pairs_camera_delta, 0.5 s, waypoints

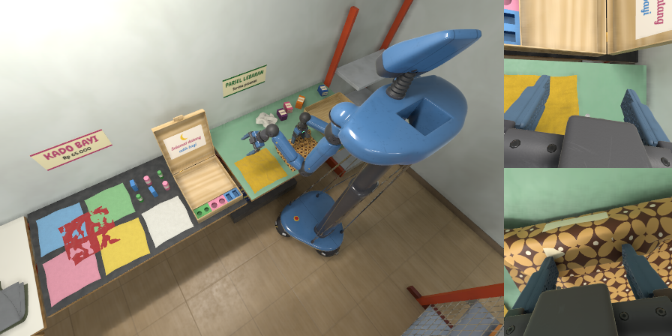R 341 -215 1827, -5 54 84, 84 -43 33, 84. L -34 -132 1498, -65 33 69, -32 -94 14, 94. Base. Camera 2323, 5 -54 -84

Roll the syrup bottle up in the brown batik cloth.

R: position x=+8 y=+11 z=-4 rotation rx=-0.2 ry=+0.2 rz=-0.1 | L: position x=+0 y=+0 z=+0 | base forward=+0 left=+0 turn_left=+0.0
